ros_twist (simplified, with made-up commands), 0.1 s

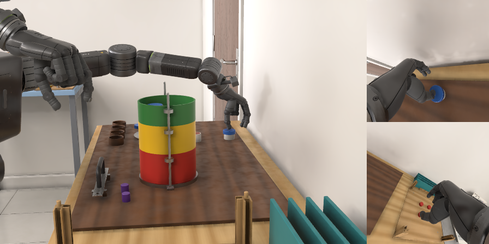R 519 -306 301, 26 5 -97, 95 17 26, 28, tips 15 17 124, 15 77 126, 7 44 74, -10 40 66, -22 39 59. L 664 538 54, 0 -2 -100, -62 -78 1, 49, tips 13 -16 123, 23 -79 126, 7 -79 125, -10 -40 66, -21 -39 60. Base. Camera 948 -1038 456, -28 93 -24, 96 28 -2

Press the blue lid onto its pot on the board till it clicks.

right_twist: {linear: {x: 0.000, y: 0.003, z: 0.001}, angular: {x: 0.00, y: 0.00, z: 0.00}}
right_gripper: {position: 0.028}
right_thumb: {thumb_x: 0.000, thumb_y: 0.000, thumb_z: 0.000}
right_index: {index_x: 0.000, index_y: 0.000, index_z: 0.000}
right_middle: {middle_x: 0.000, middle_y: 0.000, middle_z: 0.000}
right_ring: {ring_x: 0.000, ring_y: 0.000, ring_z: 0.000}
right_little: {little_x: 0.000, little_y: 0.000, little_z: 0.000}
left_twist: {linear: {x: -0.001, y: 0.000, z: -0.004}, angular: {x: 0.00, y: 0.00, z: 0.00}}
left_gripper: {position: 0.050}
left_thumb: {thumb_x: 0.005, thumb_y: 0.007, thumb_z: 0.009}
left_index: {index_x: 0.000, index_y: 0.000, index_z: 0.000}
left_middle: {middle_x: 0.000, middle_y: 0.000, middle_z: 0.000}
left_ring: {ring_x: 0.000, ring_y: 0.000, ring_z: 0.000}
left_little: {little_x: 0.000, little_y: 0.000, little_z: 0.000}
cmd_vel: {linear: {x: 0.000, y: 0.000}, angular: {z: 0.00}}
